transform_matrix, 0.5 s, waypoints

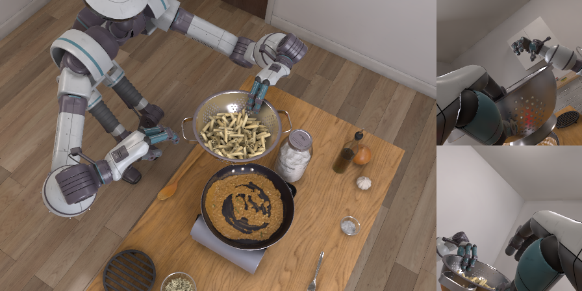R 655 -425 485, 33 71 -62, 35 52 78, 52, tips 21 22 153, 30 94 154, 6 95 154. L 766 -74 342, 4 -71 -70, -3 70 -71, 0, tips 23 -50 152, 32 -67 153, 6 -68 154. Camera 1063 -870 1479, -24 45 -86, 85 52 4
right matrix: -0.877 0.345 0.334 0.655 0.475 0.518 0.712 -0.425 0.073 0.783 -0.618 0.485; gripper: 0.052; thumb: 0.021 0.022 0.153; index: 0.030 0.094 0.154; middle: 0.006 0.095 0.154
left matrix: -0.999 -0.029 0.042 0.766 -0.050 0.703 -0.710 -0.074 -0.009 -0.711 -0.703 0.342; gripper: 0.000; thumb: 0.023 -0.050 0.152; index: 0.032 -0.067 0.153; middle: 0.006 -0.068 0.154

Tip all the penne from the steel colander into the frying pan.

right matrix: -0.955 0.202 0.215 0.691 0.295 0.650 0.700 -0.440 0.002 0.732 -0.681 0.429; index: 0.030 0.094 0.155; middle: 0.006 0.095 0.155
left matrix: -1.000 0.002 0.011 0.759 -0.006 0.678 -0.735 -0.155 -0.009 -0.735 -0.678 0.335; thumb: 0.029 -0.082 0.136; index: 0.030 -0.052 0.147; middle: 0.007 -0.054 0.146
